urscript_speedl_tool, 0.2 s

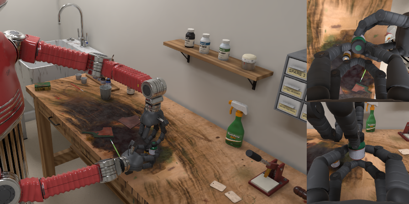R 35 770 1075, 69 17 71, 72 0 -70, 26, tips 19 -23 147, 18 19 144, -18 5 145, -18 -4 145. L 29 724 1097, 1 100 0, -81 0 -59, 24, tips 20 20 146, 18 -20 145, -18 -5 145, -18 5 145. Camera 874, 2 45 89, 100 -5 0

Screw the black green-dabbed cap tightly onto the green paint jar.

speedl(in_tool([0.000, 0.000, 0.000, 0.00, 0.00, 0.00]), a=5) # right
rq_move(232) # right
set_thumb([0.000, 0.000, 0.000]) # right
set_index([0.000, 0.000, 0.000]) # right
set_middle([0.000, 0.000, 0.000]) # right
set_ring([0.000, 0.000, 0.000]) # right
speedl(in_tool([0.000, 0.000, 0.000, 0.00, 0.00, -0.03]), a=5) # left
rq_move(239) # left
set_thumb([0.000, 0.000, 0.000]) # left
set_index([0.000, 0.000, 0.000]) # left
set_middle([0.000, 0.000, 0.000]) # left
set_ring([0.000, 0.000, 0.000]) # left
